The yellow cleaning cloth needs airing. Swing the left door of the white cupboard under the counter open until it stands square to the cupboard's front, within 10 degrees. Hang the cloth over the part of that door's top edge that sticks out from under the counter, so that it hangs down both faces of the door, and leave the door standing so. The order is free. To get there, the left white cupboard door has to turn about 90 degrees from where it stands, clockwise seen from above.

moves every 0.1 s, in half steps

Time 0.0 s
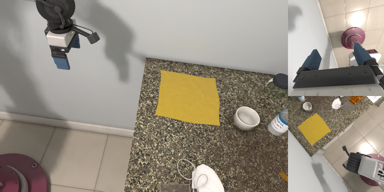C552 R448625387500600500488500401094e338476337

R500500500500500500460
R510516493500500494460
R520542481498502485460
R533568470495504476460
R542584463495504471470
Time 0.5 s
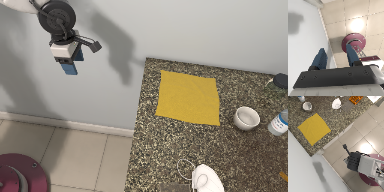C552 R453635383512599498486499401054e342477338

R545590460493504469500
R542586460493504466500
R541580462494504468500
R538574464495504471500
R537572469495504473500
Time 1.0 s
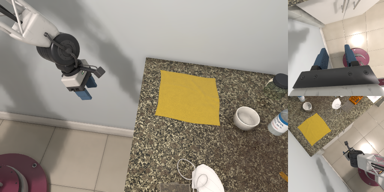C552 R464656373537592491482498402041e354486342

R534568472495502473500e507572498
R533564470496502475500e500576494
R533562470496504475500e495580493
R533566468496504475500e493588490
R534568469495502473500e490598491
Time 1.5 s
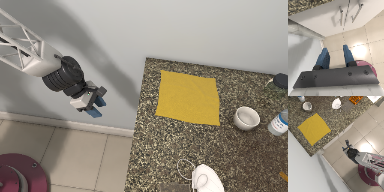C552 R473673365556582487479499402040e355505341

R537572466493504472500e493604490
R540578463493504469500e504606493
R541582462494504468500e514606497
R541580462494504468500e530598500
R537572466496504469500e547580505
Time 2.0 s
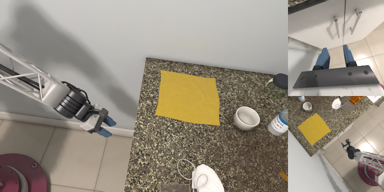C552 R483694356574564480475499403040e359531340

R527556473496502475500e553554508
R519536482496500483500e544530508
R511516491e531510507
R504506498e520500505
Re510498504
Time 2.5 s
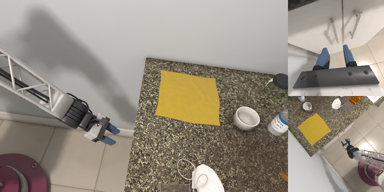C552 R486700353580556479474500403040e369538342

hold
hold
R522516493498500496497
R549534488498500493500
R569548482498500490500
R577550481498500487500
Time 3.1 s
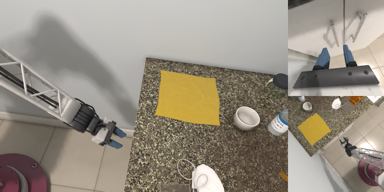C552 R495706351582553478474500403038e376545342

R571548481497500489500
R563540485498500490500e557552501
R555532485e561532502
R549528488e568518503
R543524488e567510504
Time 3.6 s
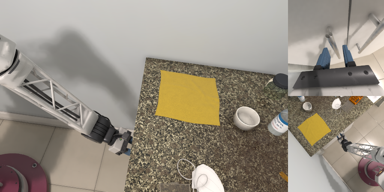C552 R511716347585547478474500403037e392557342

R536520490500500500463e560506503
R520512494e535502503
R504504498
hold
hold
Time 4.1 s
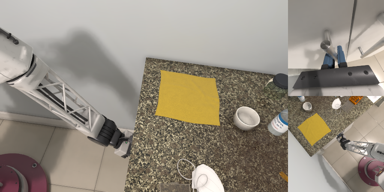C552 R516719345585547477474500403012e400558343

hold
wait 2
R482500508
R462500514
R442500525
R426500533
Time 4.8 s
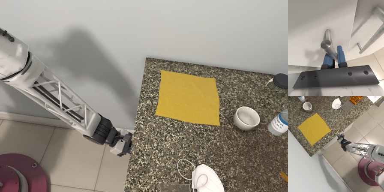C552 R511719347585547477474500403012e397556344

R416500547
R412500557
R415500566500500500500
R424500571500502500500
R428500578500506500500
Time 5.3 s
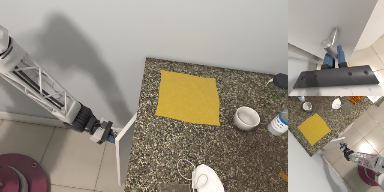C552 R487719361585547476473500404012e386551352

R434500583500510500500
R443500589500514500500
R450502593500514500500e492496574
R460502596500514500500
R468502593500514500500
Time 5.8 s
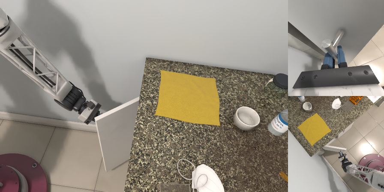C552 R472719381582547467462500407012e382550369

R481502580500512500500
R490502558500508500514
R497502533500504500500
R502500513
hold
